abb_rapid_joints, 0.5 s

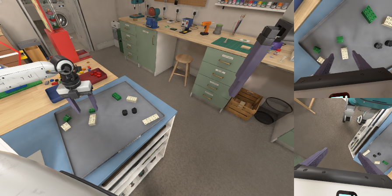R joints 109 36 -73 98 -69 115 -111, 410 -163 1188, 0 0 -100, 0 100 0, 128. L joints 61 78 -70 98 -97 82 50, 411 459 888, 0 0 -100, 51 -86 0, 77. Torso joints 398. Base. Head 20 45. Camera 146 28 1369, 66 24 -71, 34 -94 0
T_ROB_R: MoveAbsJ [108.9,35.8,-72.6,97.8,-69.2,115.1,-110.9], vmax, fine, tool0;
T_ROB_R: g_MoveTo 128.0;
T_ROB_L: MoveAbsJ [61.1,78.3,-70.3,98.3,-96.6,82.3,50.4], vmax, fine, tool0;
T_ROB_L: g_MoveTo 77.4;
Set_torso [398.0];
Set_base [0.0,0.0,0.0];
Set_head [19.9,45.1];

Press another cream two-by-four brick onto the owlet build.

T_ROB_R: MoveAbsJ [108.9,35.8,-72.6,97.6,-69.1,115.1,-111.0], vmax, fine, tool0;
T_ROB_L: MoveAbsJ [69.0,55.6,-74.4,80.4,-101.3,86.0,42.0], vmax, fine, tool0;
Set_head [19.8,45.0];
